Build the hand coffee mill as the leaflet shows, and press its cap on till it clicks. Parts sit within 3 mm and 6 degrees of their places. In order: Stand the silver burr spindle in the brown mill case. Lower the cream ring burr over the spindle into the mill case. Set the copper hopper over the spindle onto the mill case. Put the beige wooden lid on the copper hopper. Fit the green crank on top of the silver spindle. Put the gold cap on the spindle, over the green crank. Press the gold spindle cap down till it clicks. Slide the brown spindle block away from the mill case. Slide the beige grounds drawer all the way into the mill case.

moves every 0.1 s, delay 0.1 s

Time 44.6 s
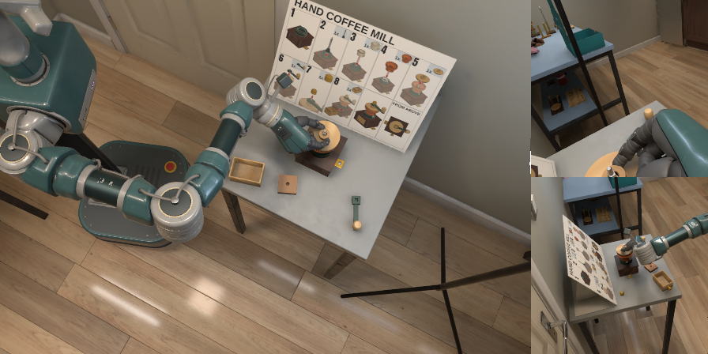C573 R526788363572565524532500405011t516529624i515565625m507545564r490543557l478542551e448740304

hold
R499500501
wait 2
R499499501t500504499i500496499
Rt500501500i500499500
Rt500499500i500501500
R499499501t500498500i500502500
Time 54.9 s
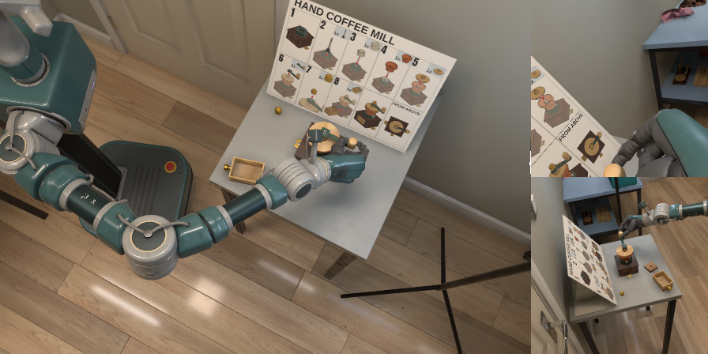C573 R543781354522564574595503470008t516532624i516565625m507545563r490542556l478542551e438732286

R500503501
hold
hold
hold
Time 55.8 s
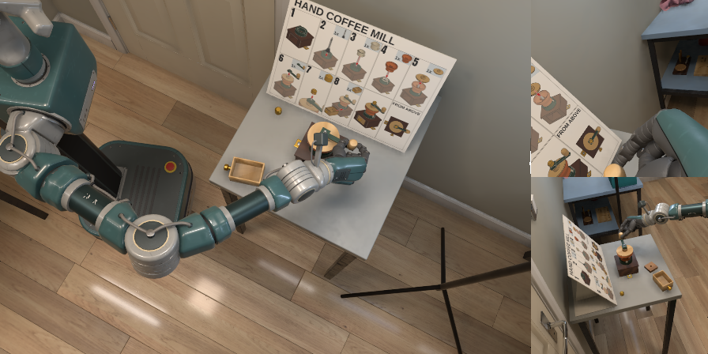C573 R543783354519563576595508470009t516531625i515565625m507545563r490543556l478542551e438734287

Rt501499500i501502500
Rt500498500i500502500
Rt500493500i500506500m500500502r500500501l500499501
Rt500492500i500506500m500499506r500498503l500498504
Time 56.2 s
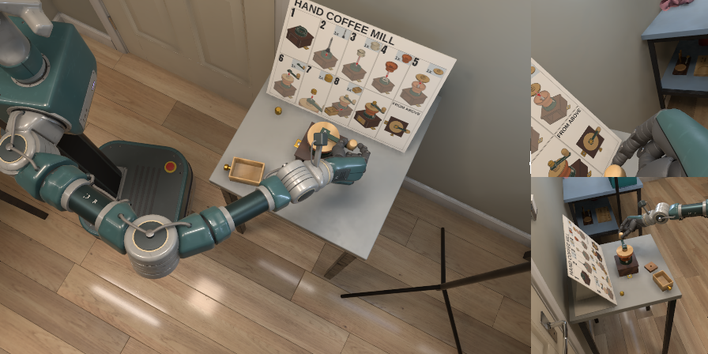C573 R543782354519563576595508470012t516529625i516568625m507545563r490542556l478542551e438734287

R499499501t500494500i500504500m499500507r500499506l500499503
R497495496i499500500m499500506l501498503
R495489489i499499500m500500506r500500503l501499504
R491484484500502500500r500500502
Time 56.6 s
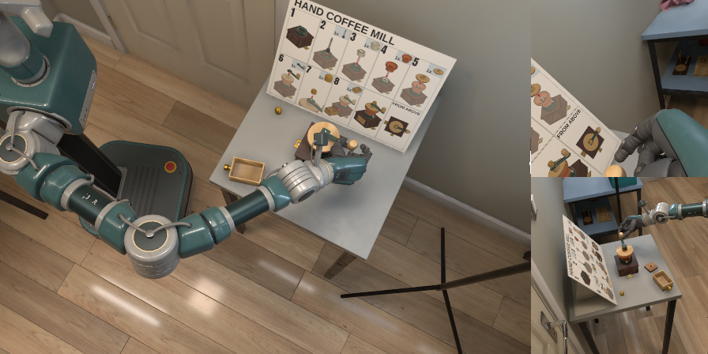C573 R543782353519563576595508470022t515522625i516573625m506544570r490540562l478540555e438734286

R486483484499503500500m500500502r500500502l500501503
R479487495498505500500m500500501r500500502l500500502
R473494507498507501500r500500502e490473495
R469500518498509501500r500500502e492487494
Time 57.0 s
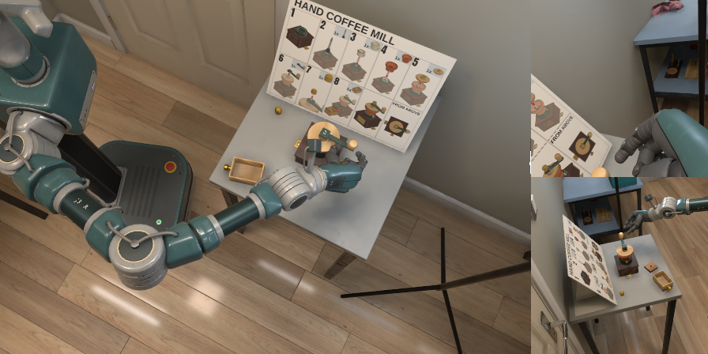C573 R538776347522563574594507466022t515521625i515572625m506544573r490540564l478539559e433727281

R469503520498510501500
R469504521498511500500
R462509527497514501500
R454514536496517501500e511509510
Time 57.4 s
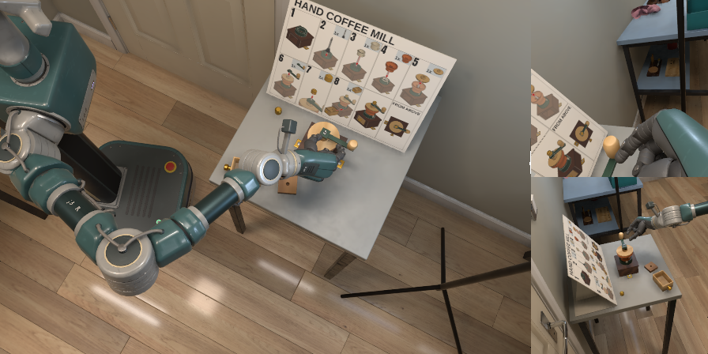C573 R527777354531566569588507453021t515521625i515572625m507544574r490540566l478539560e430725278

R451521542495518500500e521505524
R455527544495518500500e530504539
R460535543496518501500e534511547
R465540542496517501500
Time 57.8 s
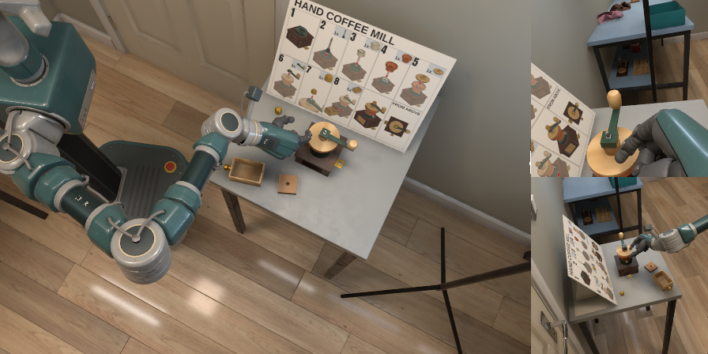C573 R509784368546569556575504434021t515521625i515572625m507544574r490540566l478539560e437728286

R471546540496515501500
R477549539497513501500
R482548534497511501500
R487543529498509500500
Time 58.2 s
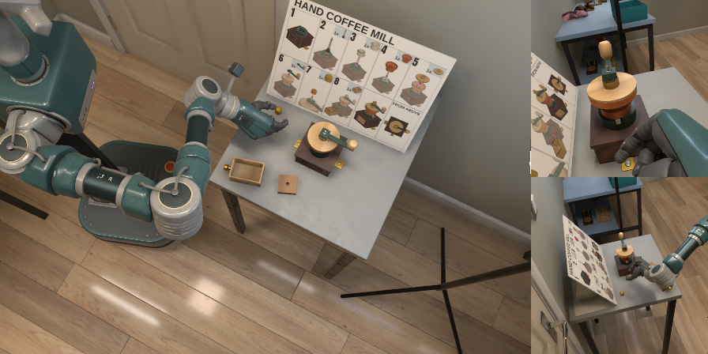C573 R497804385556572540557501418021t515521625i515572625m507544574r490540566l478539560e451743314

R492532521498506500500
R495522515499504500500
R497511507
hold
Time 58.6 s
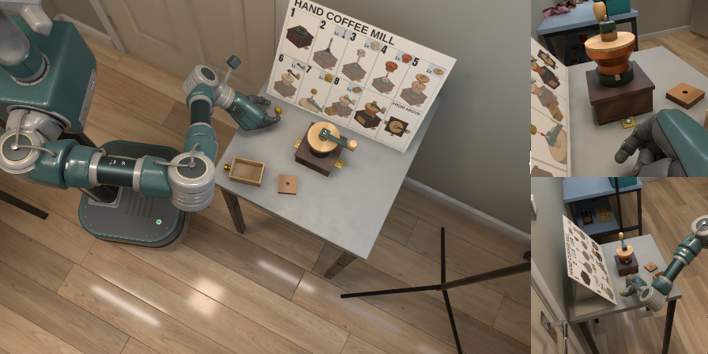C573 R495815392559573534551499414021t515521625i515572625m507544574r490540566l478539560e452750323

hold
hold
hold
R504504503t500502500i500498500
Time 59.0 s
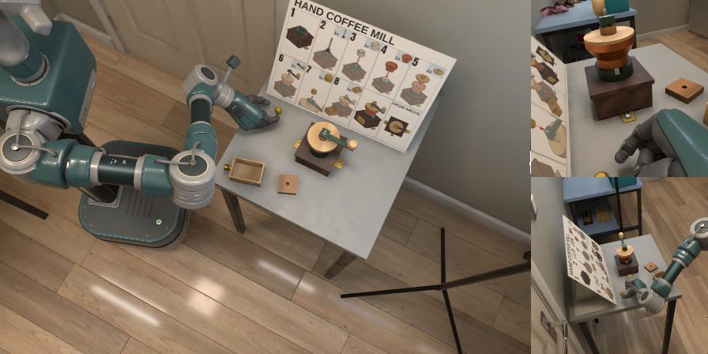C573 R494816393560573534550499414021t515521625i515572625m507544574r490540566l478539560e452751324

R507508505t500506499i501495499
R509511506t500502500i500498500
R508510504t500503500i500498500
R506507503t500504500i500497500
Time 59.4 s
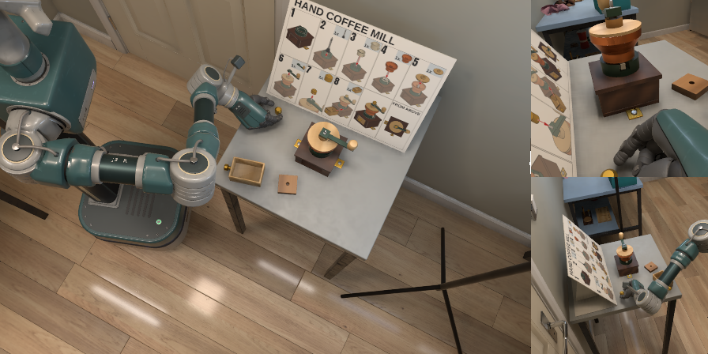C573 R497820394559573534550499414017t515525624i515569625m507544574r490540566l478539560e452753326

Ri500496500
R500500501t500505500i500496500
Rt500504500i500496500
Rt499504500i500496500
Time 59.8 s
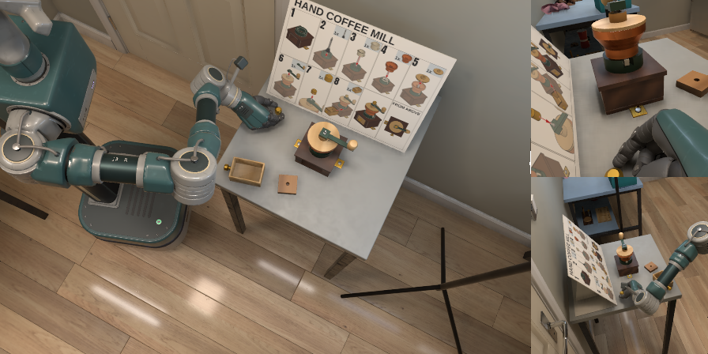C573 R499821395559573534551499414010t516530624i515565625m507544574r490540566l478539560e452754327

Rt499504500i500496500
Rt500501500i500499500
Rt501506498i501494498m500500499r500500499l501500499
Rt501511496i502489496m500500497r500500497l501500497
Rt501514495i502487495
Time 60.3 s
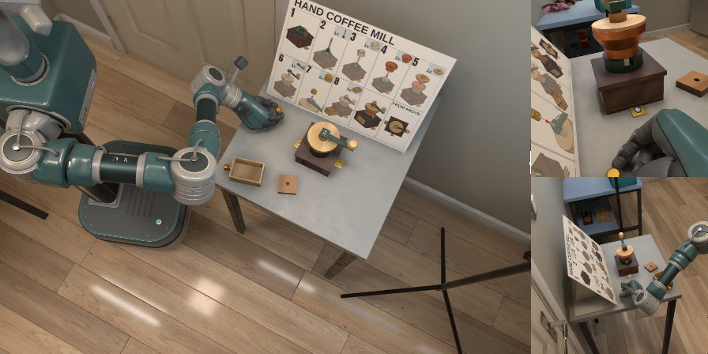C573 R499821395559573534551499414006t516532624i516563625m507544573r490540565l479539559e452754327

Rm500500497r500500497l501500497
R499496501t501514496i501488496m500500497r500500497l501501497
R499489501m500500497
R501480499m500500497r500500497l500500498
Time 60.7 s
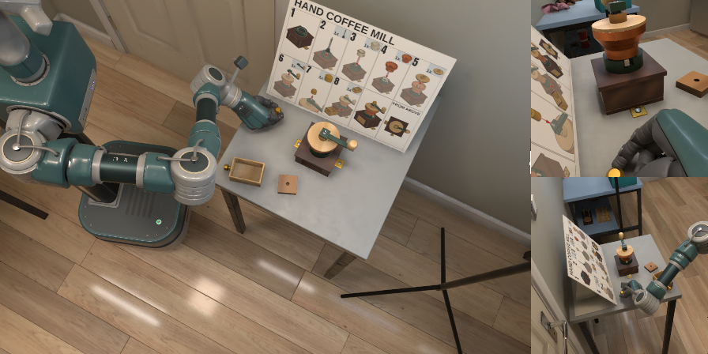C573 R498819395559573534551499414005t515533624i515562625m507544569r490540561l479540555e452753327

R504474495500501500500m500500497l500500498
R508470491500502500500m500500497r500501497l500500498
R511469487500503500500
R514466483500503500500m500500497r500501498l500501499
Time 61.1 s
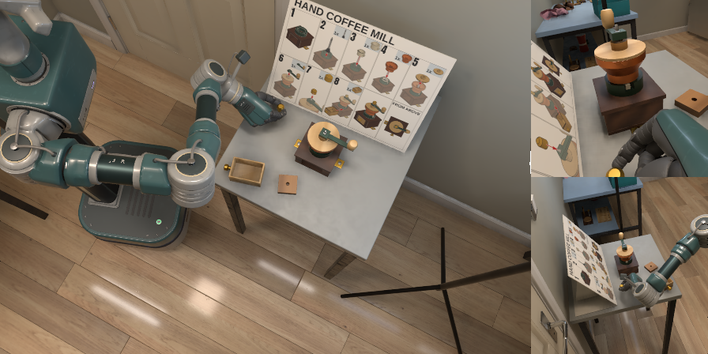C573 R501810392560573533549499413005t515533624i515562625m507544566r490541558l479540553e453748324

R518461479500504500500
R523455475500505499500
R525454472500506499500t502513496m500501499r499501499l500501499
R527456470500506500500
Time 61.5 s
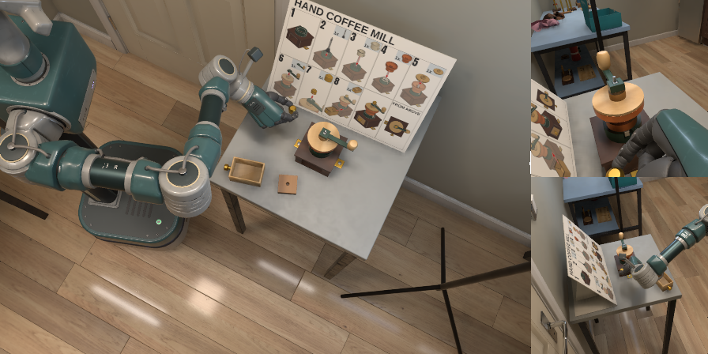C573 R509794383562573530544499410005t515533624i515562625m507544563r490541557l479540552e451738317

R528459469500506500500
R527465469499506500500r500501499
R524472472499505500500
R520481477500504500500
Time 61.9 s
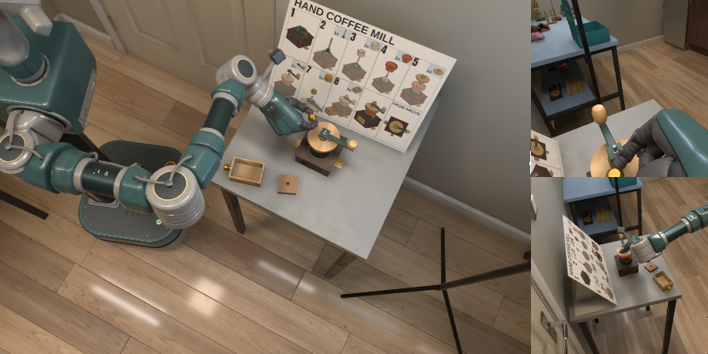C573 R520779370564573524536499407006t515533624i515562625m507545562r490542556l478541551e449729309

R516490483500504499500
R510501489
R504509496
R501511499
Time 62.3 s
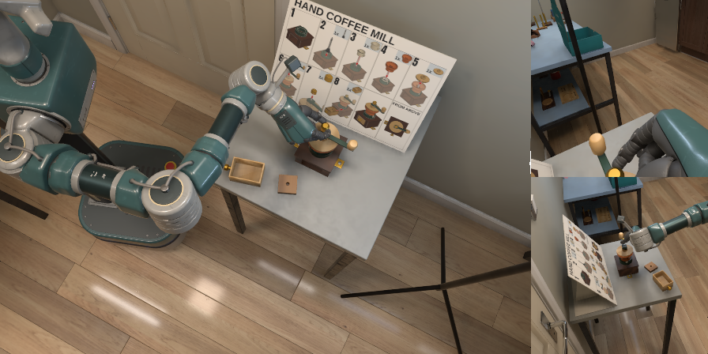C573 R526776363565573522532499405006t515533624i515562625m507545562r490543556l478541551e447728307

hold
hold
hold
hold
R500500502501500501500
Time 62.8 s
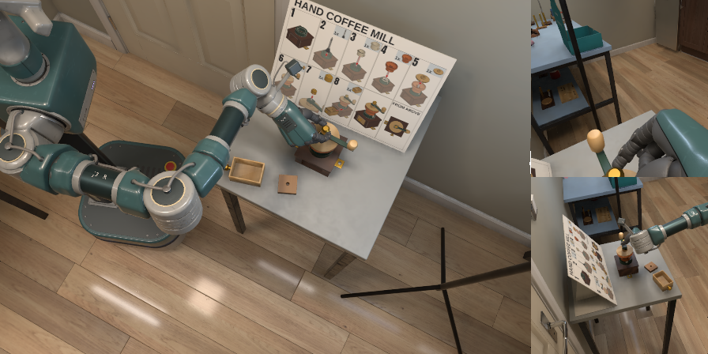C573 R526779363565573521532499405006t515533624i515562625m507545562r490543556l478541551e448729307

R501500503501500502500
R500501503
R499502502
R499503501
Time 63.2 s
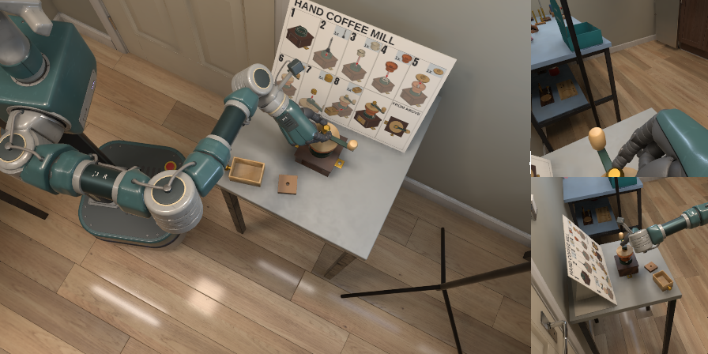C573 R527779364564574522532500405006t515533624i515562625m507545562r490543556l478541551e448729307

R499505500
R499506501
R499506501
R499504501
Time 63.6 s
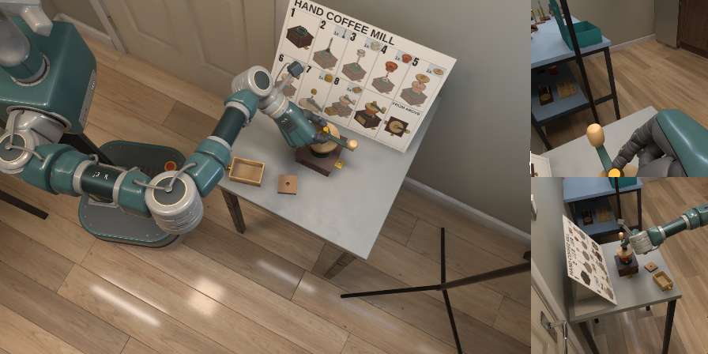C573 R527781363564574522532500405006t515533624i515562625m507545562r490543556l478541551e448731307

hold
R499500501
hold
hold
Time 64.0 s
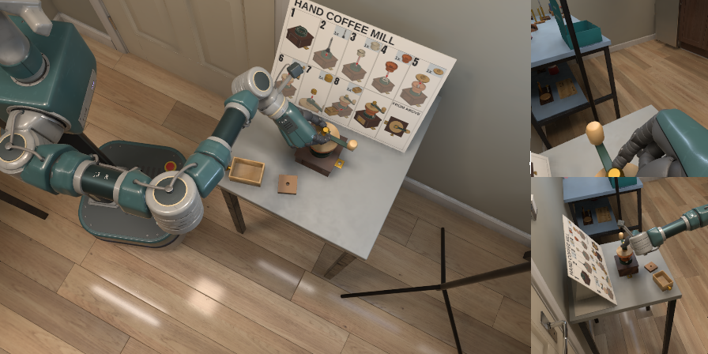C573 R527782363564574522532500405006t516533624i515562625m507545562r490543556l478541551e448731307

Rt501507498i501494498
R499499501t499500500i500499500
R499498501t500499500i500501500
R499497501500500501500t500498500i500501500
R499494500499500503500t500498500i500502500
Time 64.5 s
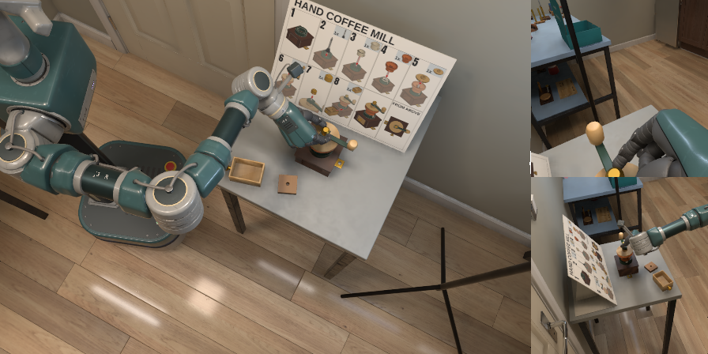C573 R527782363564574522532500405008t516531624i515564625m507545562r490543556l478541551e448731307

R498491499498500505500t500502500i500499500m499499512r500498510l501498509
R499488500496500509500t500508498i501494499m499499510r500498509l501498507
R500488501495500513500t501513496i502489497m500500505r500499504l500499503
R502490502494501516500t500500501i500501501m500500503r500500503l500500502
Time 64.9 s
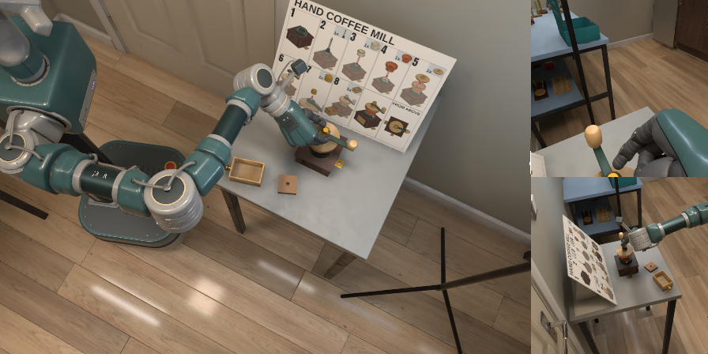C573 R526779363559579520532500405005t516533624i515563625m506543571r490540563l479539557e448729308

R502495502494500516500t499498502i499501502
R502498502494500516500t499497502i499502502
R502498501494500515500t499503500i500496500
R502499502494500515500t500505500i501494500
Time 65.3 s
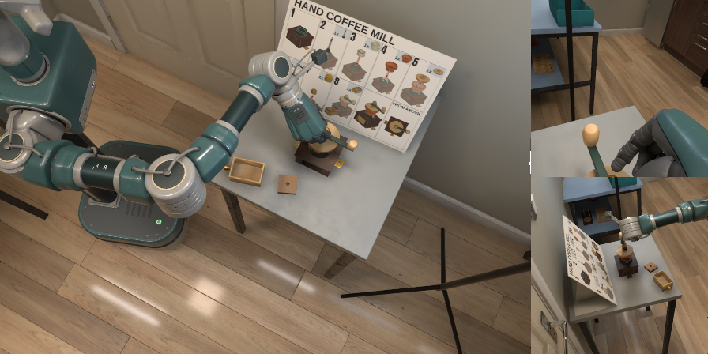C573 R527777363537592513532500405001t515535624i516560626m506543574r490540566l479539559e450725317

R502500502494500513500t500505500i501495500
R501501502496500509500t500504500i500494500
Rt500502500i500495500
Rt500506498i501492497m500500499r500500499
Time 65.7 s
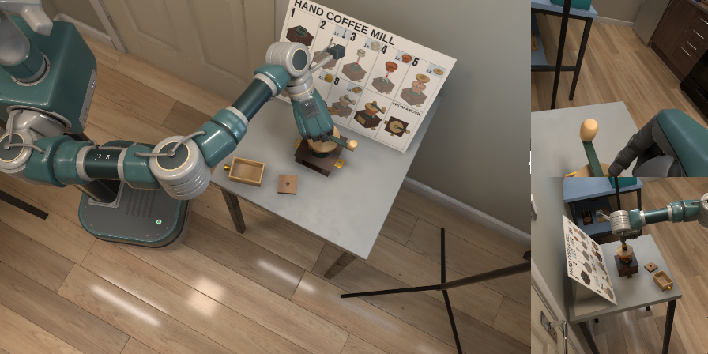C573 R527778363523597507532499405000t515540624i516555626m506543574r490540566l479539559e451725323

Rt501513496i502486495m500500497r500500497l500500497
R499499500l501500497
Rt500504499i500501500m500500497r500500497
Rt501503500i500502501
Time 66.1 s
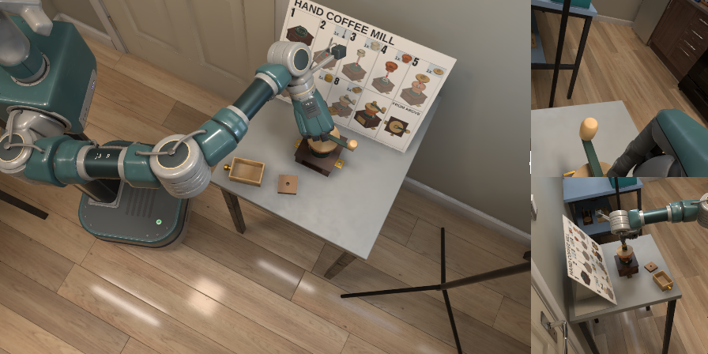C573 R527778363522597507532499405000t514540625i517549625m506543571r490540564l479539557e451725323

R499499500t500503499i500502501m500500501r500500501l500500501
Rm500500503r500500502l500500502
Rt501506498i501496499m500500502r500500501l500500501
Rt501506498i501494498m500500499r500500499
